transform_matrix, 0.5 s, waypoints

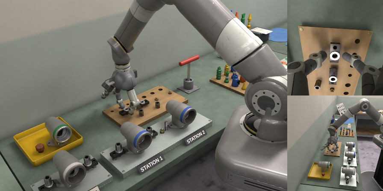R 625 -182 872, 0 0 -100, 92 -39 0, 38, tips 0 -33 175, 30 125 157, 0 28 178, -30 122 160. Camera 28 748 1567, 42 -76 -50, -89 -46 -5
matrix: 0.394 0.919 -0.001 0.625 0.919 -0.394 0.003 -0.182 0.002 -0.002 -1.000 0.872; gripper: 0.038; thumb: 0.000 -0.033 0.175; index: 0.030 0.125 0.157; middle: 0.000 0.028 0.178; ring: -0.030 0.122 0.160

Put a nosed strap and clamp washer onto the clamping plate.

matrix: 0.394 0.919 0.001 0.625 0.919 -0.394 0.003 -0.182 0.003 0.000 -1.000 0.862; gripper: 0.021; thumb: 0.000 -0.025 0.176; middle: 0.000 0.019 0.178; ring: -0.030 0.125 0.157
